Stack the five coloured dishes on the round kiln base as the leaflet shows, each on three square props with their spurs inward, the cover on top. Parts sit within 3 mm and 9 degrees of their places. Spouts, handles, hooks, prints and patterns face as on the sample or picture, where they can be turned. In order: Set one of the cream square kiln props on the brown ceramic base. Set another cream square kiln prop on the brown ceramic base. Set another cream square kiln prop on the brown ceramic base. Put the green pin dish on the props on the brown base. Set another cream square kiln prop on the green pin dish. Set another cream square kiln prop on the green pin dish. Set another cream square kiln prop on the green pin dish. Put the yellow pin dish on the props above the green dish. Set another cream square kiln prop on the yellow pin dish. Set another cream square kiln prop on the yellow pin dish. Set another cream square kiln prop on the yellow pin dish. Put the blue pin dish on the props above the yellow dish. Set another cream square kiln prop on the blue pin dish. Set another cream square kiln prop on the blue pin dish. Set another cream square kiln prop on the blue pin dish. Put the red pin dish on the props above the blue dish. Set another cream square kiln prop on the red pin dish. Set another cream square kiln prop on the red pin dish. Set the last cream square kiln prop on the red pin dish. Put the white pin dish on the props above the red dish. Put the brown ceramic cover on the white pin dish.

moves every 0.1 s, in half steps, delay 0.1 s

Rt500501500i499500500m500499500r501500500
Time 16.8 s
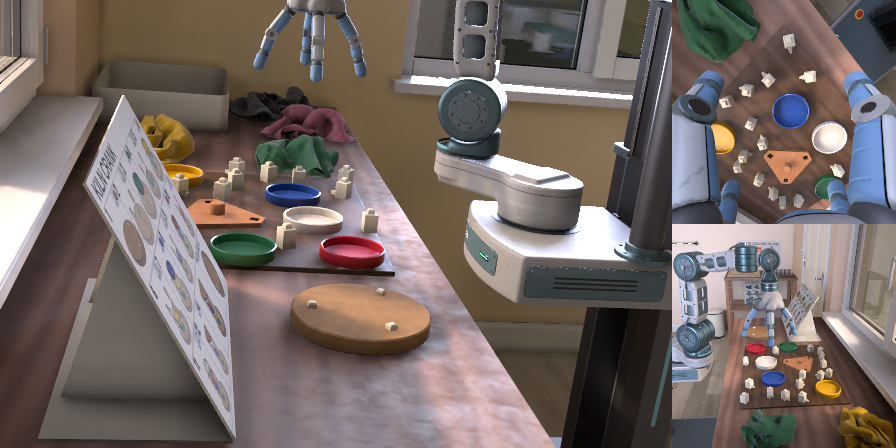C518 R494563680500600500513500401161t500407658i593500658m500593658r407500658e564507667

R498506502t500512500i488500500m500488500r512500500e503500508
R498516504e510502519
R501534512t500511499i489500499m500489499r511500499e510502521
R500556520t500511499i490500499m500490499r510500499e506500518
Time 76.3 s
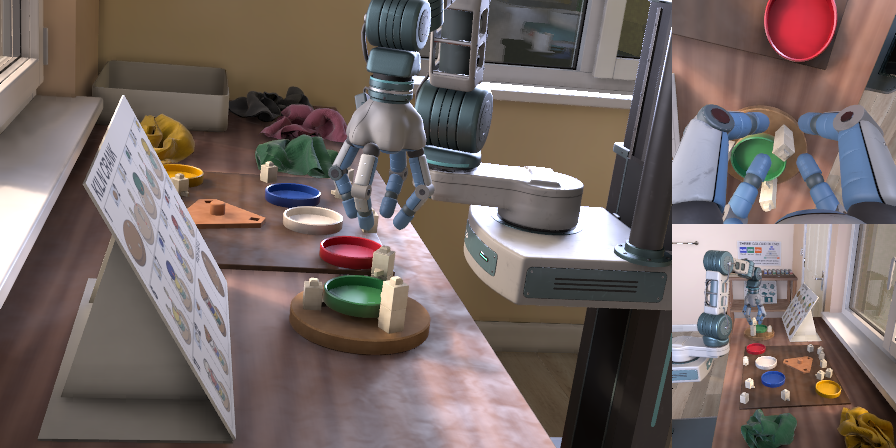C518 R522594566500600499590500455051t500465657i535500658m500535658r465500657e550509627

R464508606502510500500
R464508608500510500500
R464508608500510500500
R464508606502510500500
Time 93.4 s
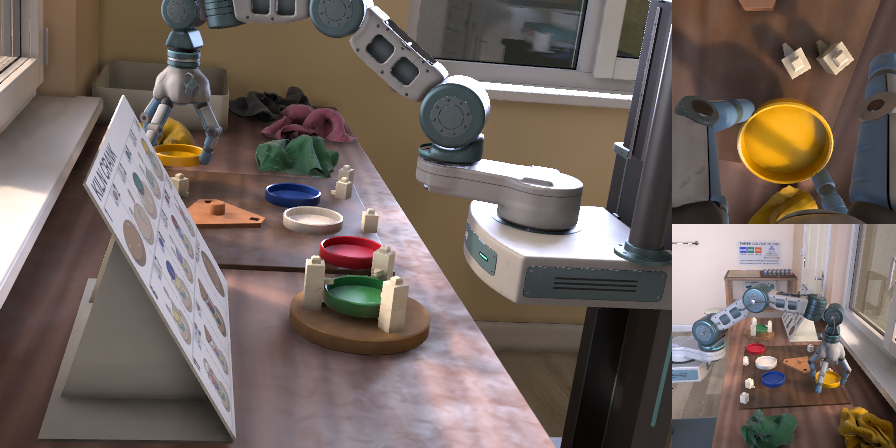C518 R437608679500600500410500544096t500445657i613500647m500559658r387500647e506535664

R554470412i493500504r507500505e554438460
R555484404
R557488402i494500504
R557490404i494500503r500500499
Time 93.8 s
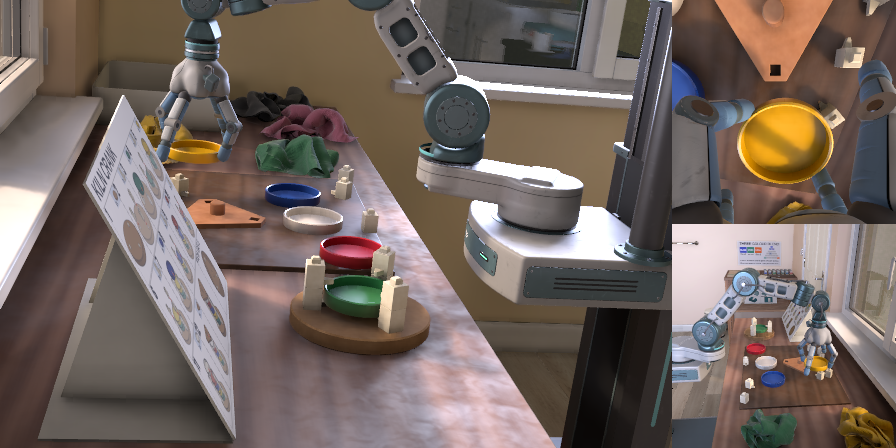C518 R448602660500600500410499544096t500445657i606500652m500559658r395500652e517522655

R557492404
R555492404i498500501r500500499
R555490404i497500501r505500503
R555490404i496500501r508500504
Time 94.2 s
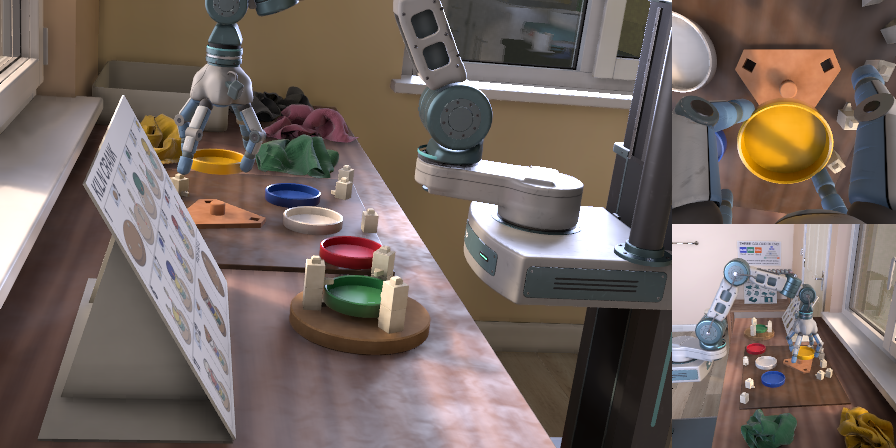C518 R460600640500600500410499544096t500445657i601500654m500559658r395500652e528514646

R555490404
R555492404
R557492404
R557490404
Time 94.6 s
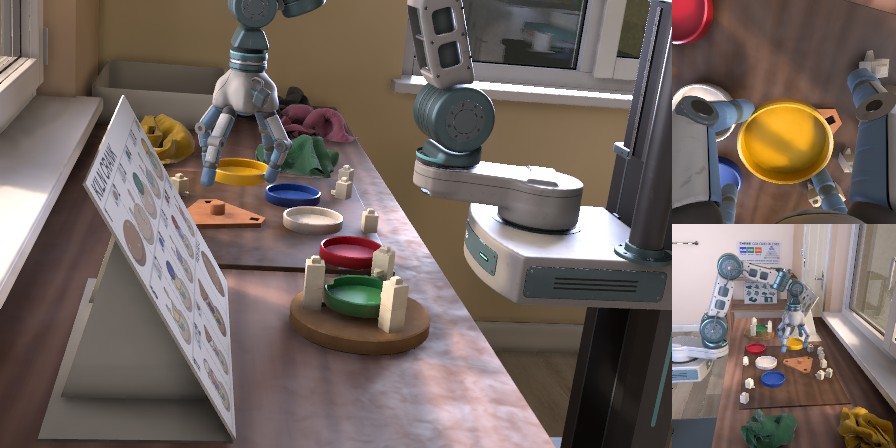C518 R472599620500600500410500544096t500445657i597500655m500559658r402500656e537510639

R555490404
R555492404
R557492404
R555490404
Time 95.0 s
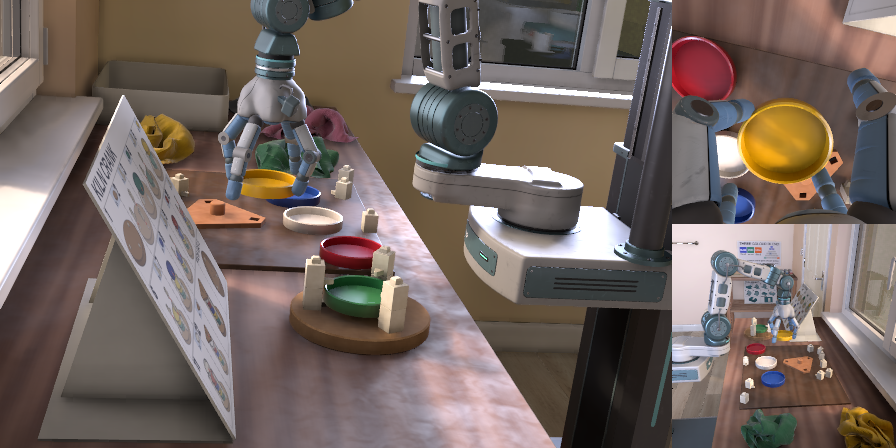C518 R483597600500600500410500544096t500445657i597500655m500559658r403500656e543509632

R555490404
R555492404e511498471
R557492404
R555490406
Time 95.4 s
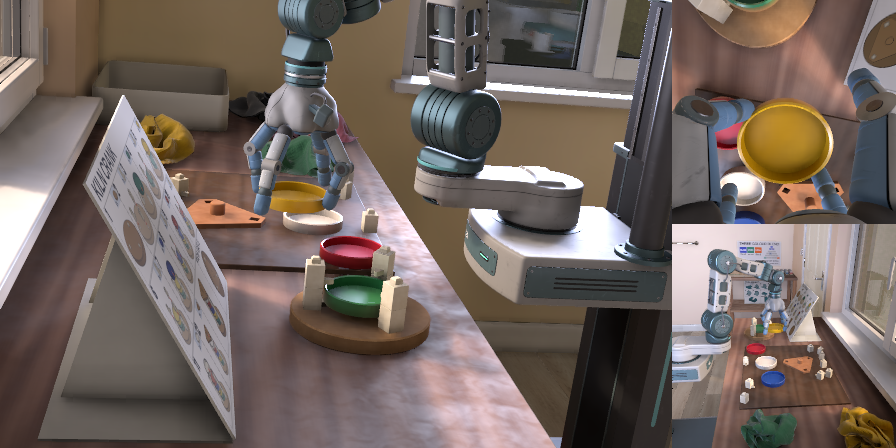C518 R495595580500600500410500544096t500445657i597500655m500559658r403500656e547508625

R555490404
R555492404
R555492406
R555492406
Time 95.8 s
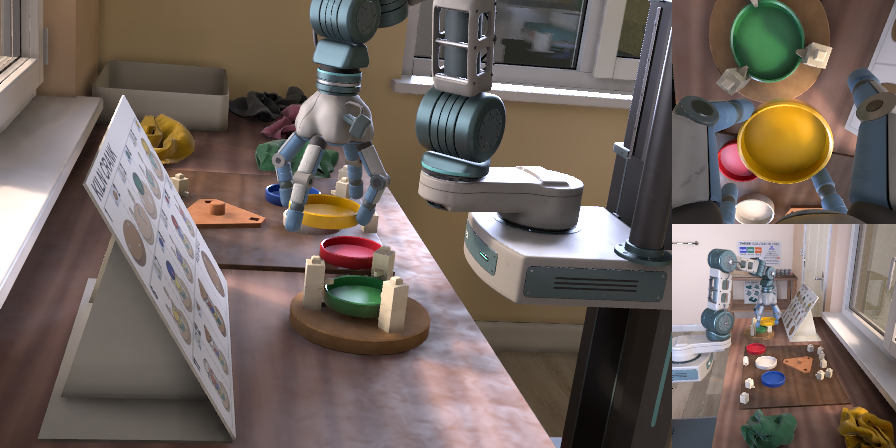C518 R507594560500600500410500544095t500445657i597500655m500559658r403500656e549508615

R551496411498498500500
R543502425
R535508442
R523510464
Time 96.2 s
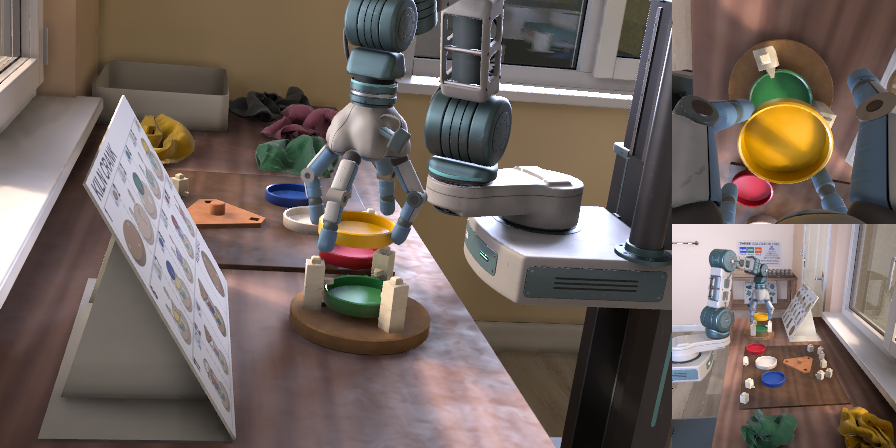C518 R517593542500600500410500544095t500445657i597500655m500559658r403500656e551509604

R512512481
R503508494
hold
hold
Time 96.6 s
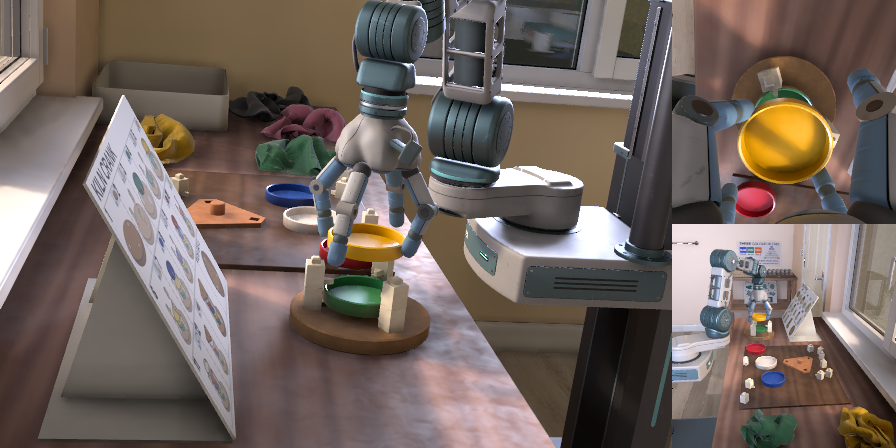C518 R519595538500600500410500544095t500445657i597500655m500559658r403500656e551510600

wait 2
R500504500
R500510500
R502518500
R502524500
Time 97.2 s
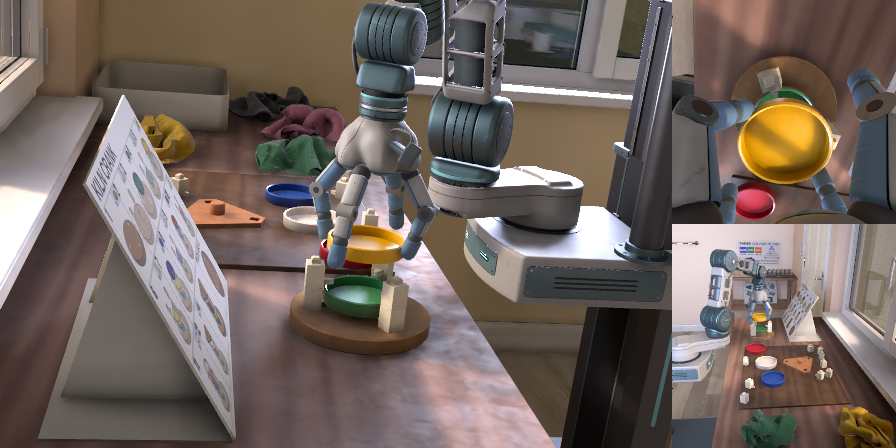C518 R519596538500600500410500544095t500445657i597500655m500559658r403500656e551510600

R502526500
R500522498
R500522500
R500522500
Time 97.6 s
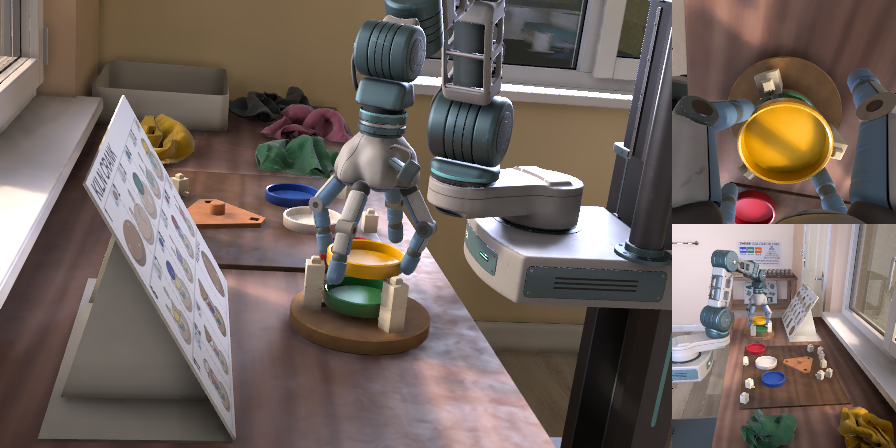C518 R519602538500600500410500544095t500445657i597500655m500559658r403500656e550511598

R500520502
R500516500
hold
R500502500
